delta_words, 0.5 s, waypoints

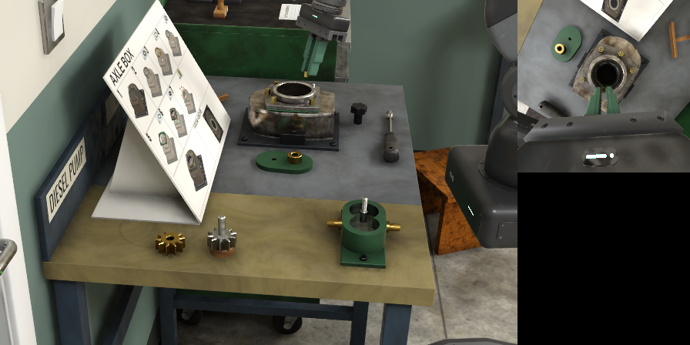R 117 621 1576, -23 96 -16, -55 1 84, 9. Base. Camera 1608, 1 48 88, 100 -2 0

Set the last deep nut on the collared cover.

R right 17 down 10 away 32 tipaway 1 close 9 B500500500
